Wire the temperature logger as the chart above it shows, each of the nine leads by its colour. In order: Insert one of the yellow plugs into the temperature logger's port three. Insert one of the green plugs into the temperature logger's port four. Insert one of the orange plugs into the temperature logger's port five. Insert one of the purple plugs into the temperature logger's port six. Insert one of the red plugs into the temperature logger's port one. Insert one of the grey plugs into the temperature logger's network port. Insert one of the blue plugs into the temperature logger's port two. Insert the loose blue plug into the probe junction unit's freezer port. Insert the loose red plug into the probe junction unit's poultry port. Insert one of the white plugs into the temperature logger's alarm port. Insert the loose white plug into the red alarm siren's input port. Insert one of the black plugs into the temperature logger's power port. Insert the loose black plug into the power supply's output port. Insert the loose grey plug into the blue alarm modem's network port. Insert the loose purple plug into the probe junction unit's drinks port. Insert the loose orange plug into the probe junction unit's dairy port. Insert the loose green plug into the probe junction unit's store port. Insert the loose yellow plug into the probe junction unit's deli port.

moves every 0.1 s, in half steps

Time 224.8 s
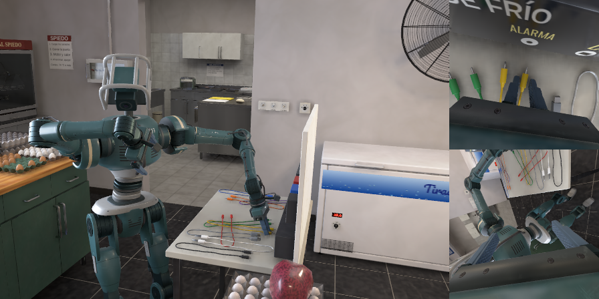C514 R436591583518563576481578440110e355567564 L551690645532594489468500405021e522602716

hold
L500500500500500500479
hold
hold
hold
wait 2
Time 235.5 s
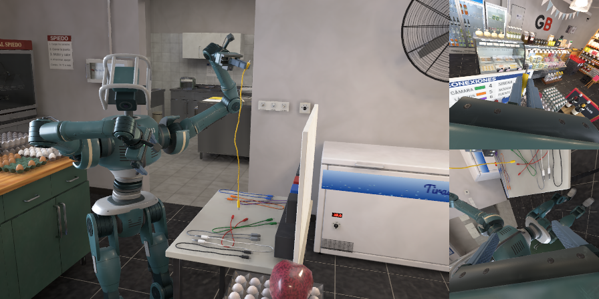C514 R436591583518563576481578440110e355567564 L522512652567524429427500431011e510559729

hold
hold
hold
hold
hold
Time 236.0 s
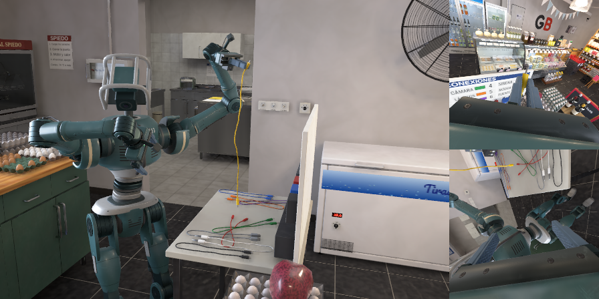C514 R436591583518563576481578440110e355567564 L522512652567524429427500431011e510559729

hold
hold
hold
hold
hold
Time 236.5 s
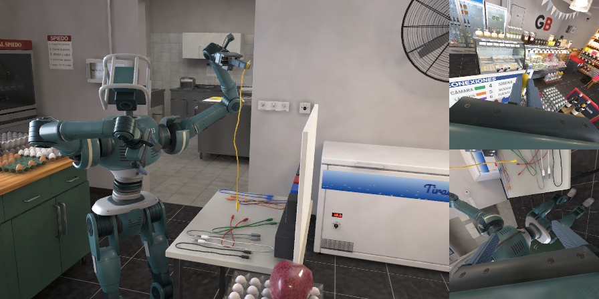C514 R436591583518563576481578440110e355567564 L522512652567524429427500431011e510559729

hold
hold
L485510497502502501500e497500508
L469522497503506502500
L456528495503508502500
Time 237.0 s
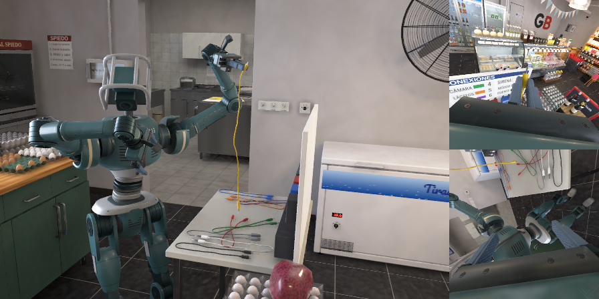C514 R436591583518563576481578440110e355567564 L520514652566524429427500432011e510559731

L451530495502510501500
L449530494500512500500
L448530495498512499500
L447528494497514498500
L447528494495516497500
